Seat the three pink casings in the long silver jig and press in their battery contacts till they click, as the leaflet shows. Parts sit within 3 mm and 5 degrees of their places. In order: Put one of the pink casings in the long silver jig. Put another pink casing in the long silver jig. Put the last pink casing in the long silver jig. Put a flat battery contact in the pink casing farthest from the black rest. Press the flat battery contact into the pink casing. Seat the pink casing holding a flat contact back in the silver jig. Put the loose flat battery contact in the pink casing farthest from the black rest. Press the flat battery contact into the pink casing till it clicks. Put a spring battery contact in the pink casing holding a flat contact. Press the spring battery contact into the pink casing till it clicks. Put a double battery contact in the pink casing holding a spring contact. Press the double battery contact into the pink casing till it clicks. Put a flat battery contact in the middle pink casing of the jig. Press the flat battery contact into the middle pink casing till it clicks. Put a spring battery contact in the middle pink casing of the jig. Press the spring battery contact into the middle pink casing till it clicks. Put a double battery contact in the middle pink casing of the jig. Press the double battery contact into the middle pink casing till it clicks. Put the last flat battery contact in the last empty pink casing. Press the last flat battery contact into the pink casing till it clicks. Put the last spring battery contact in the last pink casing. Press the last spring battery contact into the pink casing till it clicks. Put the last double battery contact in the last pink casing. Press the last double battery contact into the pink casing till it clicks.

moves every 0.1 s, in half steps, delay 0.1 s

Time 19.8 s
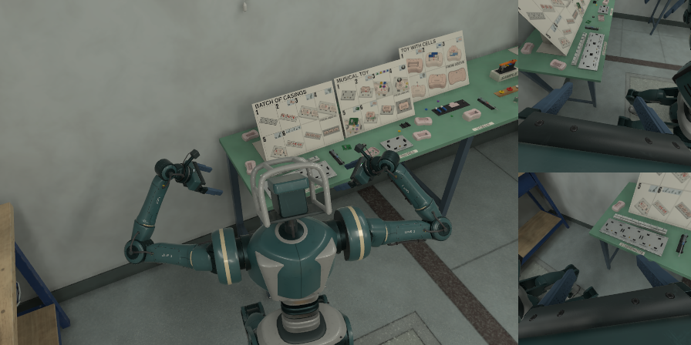C543 R563792554435567537544493590110e641809504 L446784547568564536538511408110e380805486

hold
B500501498
B501504494
B502508489
B503513483
B504517478
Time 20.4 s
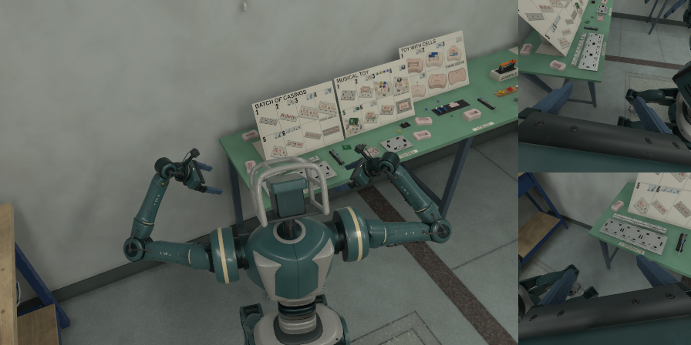C543 R562792553437567539547493588110e638809500 L445784549569564534535511407110e377805490

B506520472
B507523468
B507527463
B508530460
B509532456
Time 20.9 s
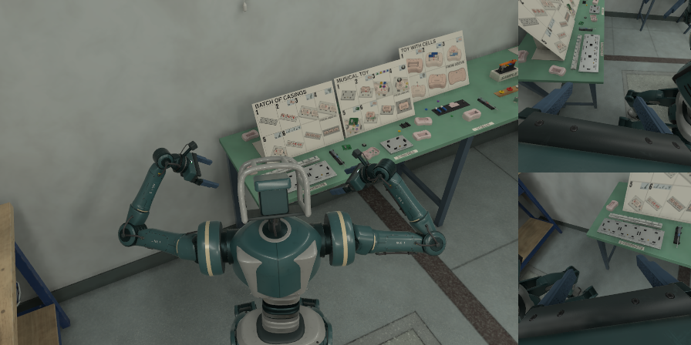C543 R560792548441567546557493582110e631809489 L443784557572564526524511404110e370805504

B510533454
B510535451
B510536450
B511537449
B511537449
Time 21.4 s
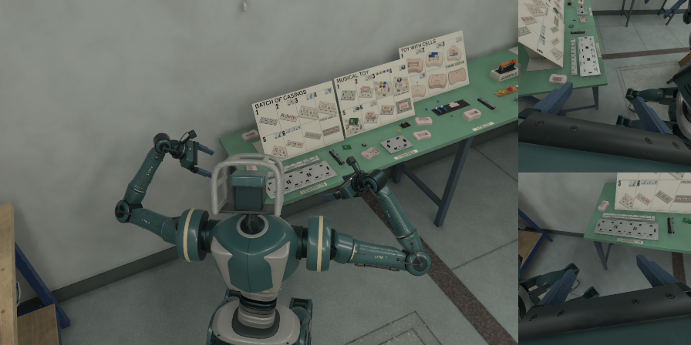C543 R554792541451567556571493570110e614809470 L441784571576564512506511401110e360805532

B511537449
B510536450
B510534452
B510533455
B509531457
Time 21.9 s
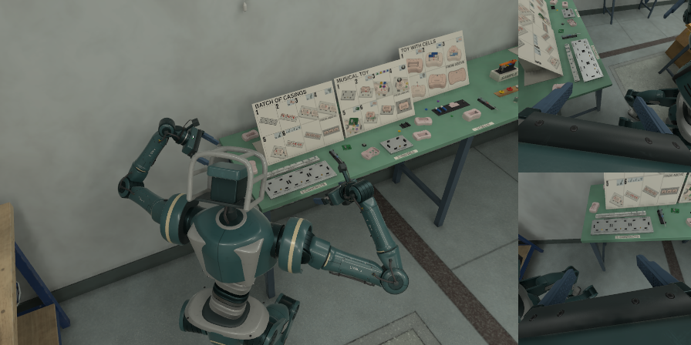C543 R547792534463567565584493554110e588809451 L443784588576564496486511402110e355805569

B508529460
B507525464
B506522469
B505519474
B504516479
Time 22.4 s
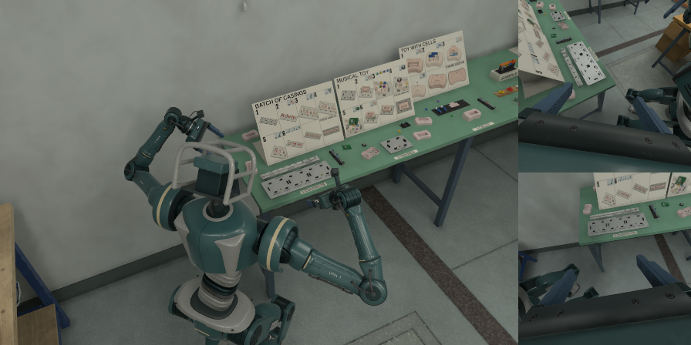C543 R542792531472567569590493543110e572809443 L445784597575564486473511404110e356805590

B503512484
B502507490
B501503495
hold
hold
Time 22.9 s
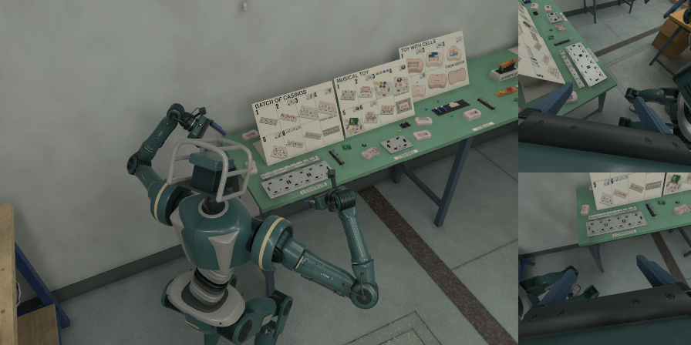C543 R541792530475567570592493540110e567809442 L446784600575564483470511405110e357805596

hold
L504510518500496500460
L507522538499490498460
L511536559498484497462
L514542576498480497500
L516548587498478497500
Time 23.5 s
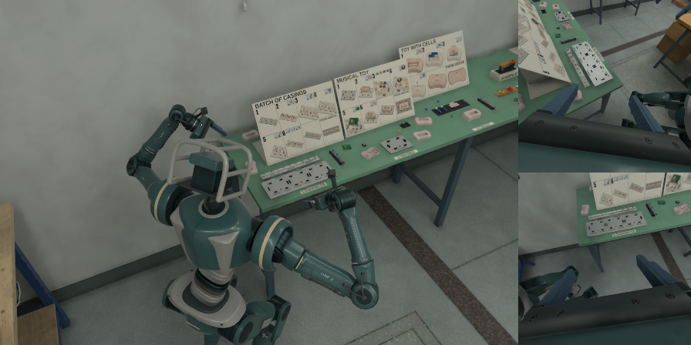C543 R541792530475567570591493540110e567809441 L448790610577563489478510403083e356808595

L517550588498478497500
L517550588498478497500
L516550589498476497500
L516550589498476497500
L516552589498476497500
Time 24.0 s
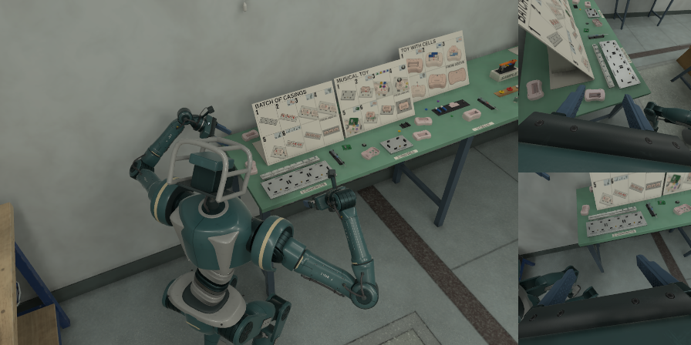C543 R541792530475567570591493540110e567809441 L453802631579561503497508400068e359812595

L516552589498476497500
L516550589498476497500
L516548589498476497500
L516548589498476497500
L516550589498476497500
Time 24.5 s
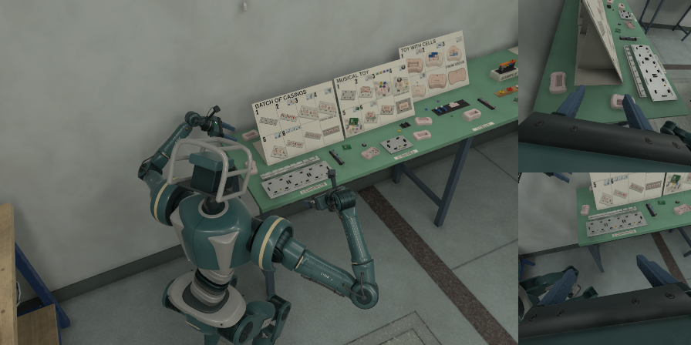C543 R541792530475567570591493540110e567809442 L457816656579559518519505402068e366818598

L514550588498476497500
L514550588500476496500
L514548588500476496500
L515544585498478497500
L514540576498480497500
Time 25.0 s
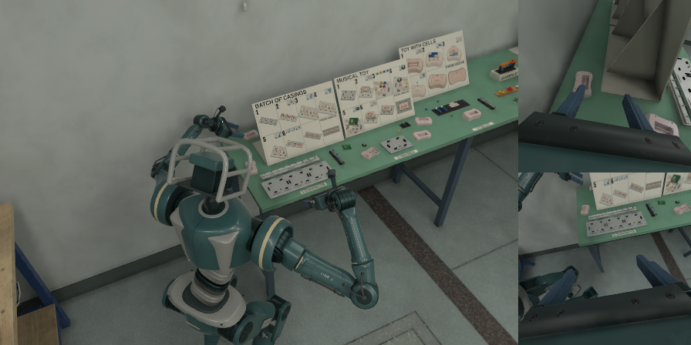C543 R541792530475567570592493540110e567809441 L461830680575557534540502408068e379821602

L510532557499484498500
L507520538499488498500
L503508520
hold
hold
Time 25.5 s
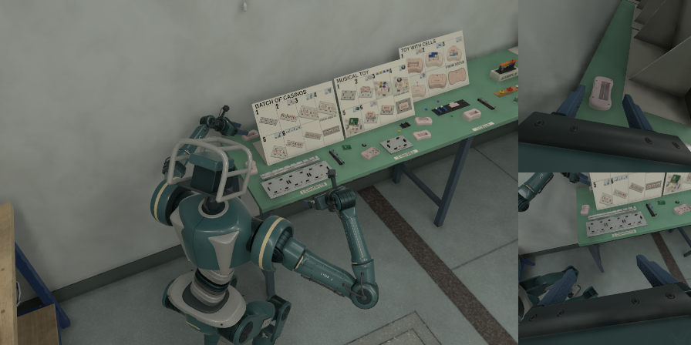C543 R541792530475567570591493540110e567809441 L464838693572556541550500414068e390820605

hold
L507512503
L513528506
L516538507502500499500
L512542504
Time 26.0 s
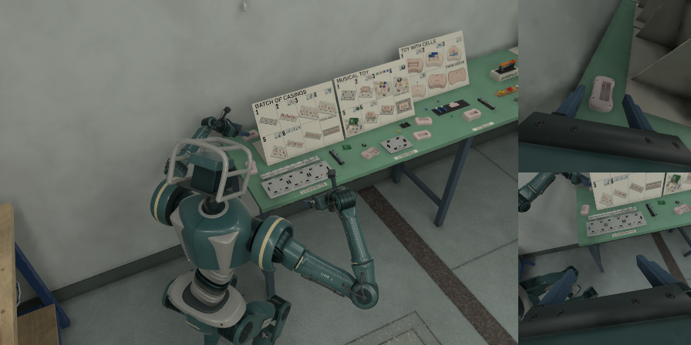C543 R541792530475567570591493540110e567809441 L466843694572556542550500414068e393821605

L505536504
L501526502
L500514500
hold
hold
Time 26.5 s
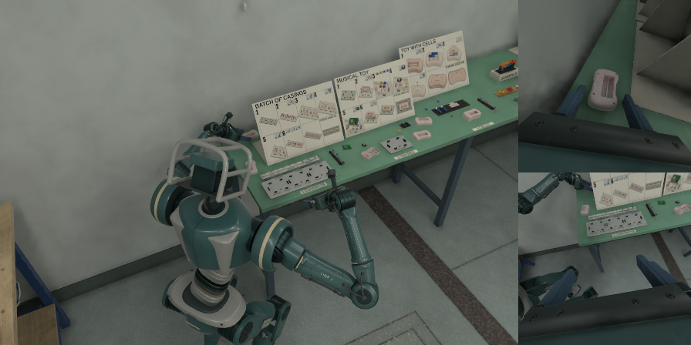C543 R541792530475567570591493540110e567809441 L467849695572555542551500414068e394823604

L500500500500500500476
hold
hold
hold
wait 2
L500496500500500500493
